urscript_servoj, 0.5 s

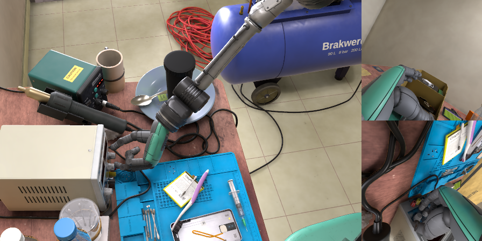R joints 3 69 -42 65 57 11 -87, 430 -642 61, 68 -68 -28, 45 68 -58, 13, tips 15 27 124, 16 67 125, 6 44 72, -10 41 65, -21 40 59. L joints 6 26 -37 92 35 15 54, 502 22 209, 42 -89 -19, -86 -32 -41, 96, tips 15 12 123, 21 -106 124, 4 -106 125, -13 -107 122, -28 -104 102. Torso joints 374. Camera 700 -223 855, -45 -39 -80, -68 73 3
servoj([0.0441, 1.2121, -0.7261, 1.1317, 1.0017, 0.1854, -1.5204]) # right
rq_move(219) # right
set_thumb([0.015, 0.027, 0.124]) # right
set_index([0.016, 0.067, 0.125]) # right
set_middle([0.006, 0.044, 0.072]) # right
set_ring([-0.010, 0.041, 0.065]) # right
set_little([-0.021, 0.040, 0.059]) # right
servoj([0.1123, 0.4589, -0.6456, 1.5994, 0.6079, 0.2684, 0.9345]) # left
rq_move(0) # left
set_thumb([0.015, 0.012, 0.123]) # left
set_index([0.021, -0.106, 0.124]) # left
set_middle([0.004, -0.106, 0.125]) # left
set_ring([-0.013, -0.107, 0.122]) # left
set_little([-0.028, -0.104, 0.102]) # left
set_torso([0.374])

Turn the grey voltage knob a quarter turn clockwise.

servoj([-0.3498, 0.9316, 0.0164, 1.3619, 0.8242, -0.2052, -1.9612]) # right
set_thumb([0.015, 0.026, 0.124]) # right
set_index([0.015, 0.066, 0.125]) # right
set_middle([0.006, 0.043, 0.074]) # right
set_ring([-0.010, 0.040, 0.066]) # right
set_little([-0.021, 0.039, 0.059]) # right
servoj([0.1117, 0.4595, -0.6446, 1.6016, 0.6083, 0.2670, 0.9340]) # left
